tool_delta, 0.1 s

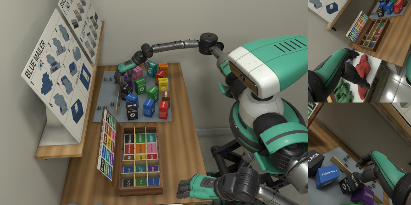R -179 888 1129, -21 97 -6, -94 -22 -24, 15, tips 15 32 125, 24 62 125, 7 62 126, -10 40 66, -21 39 59. L 138 778 408, 0 100 1, 85 1 -53, 96, tips 15 12 123, 21 -106 124, 4 -106 125, -13 -107 122, -28 -104 102. Base. Camera 1026, -1 68 74, 100 1 0

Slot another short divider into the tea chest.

R442499501499495519499t500500500i500500500m500500500r500500499l500500500 L500500500 B500500500
